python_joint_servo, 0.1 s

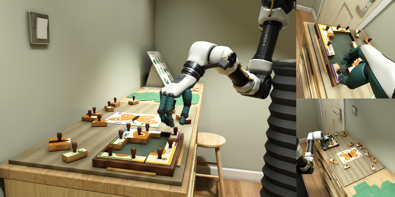R joints 13 3 103 -5 -77 15, 514 -270 77, 5 2 -100, 96 -26 5, 26, tips 15 26 124, 24 67 125, 6 68 125, -10 41 66, -22 39 59. Torso joints 436. Base. Camera 1085 153 277, -72 -67 -19, -68 73 1
arm.servo_j([0.234, 0.057, 1.790, -0.093, -1.345, 0.270])
arm.gripper.move(0.026)
arm.move_thumb(0.015, 0.026, 0.124)
arm.move_index(0.024, 0.067, 0.125)
arm.move_middle(0.006, 0.068, 0.125)
arm.move_ring(-0.010, 0.041, 0.066)
arm.move_little(-0.022, 0.039, 0.059)
torso.move(0.436)
base.move(0.000, 0.000, 0.000)

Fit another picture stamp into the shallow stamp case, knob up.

arm.servo_j([0.223, 0.077, 1.829, -0.135, -1.389, 0.359])
arm.gripper.move(0.027)
arm.move_index(0.023, 0.068, 0.125)
arm.move_little(-0.022, 0.039, 0.060)
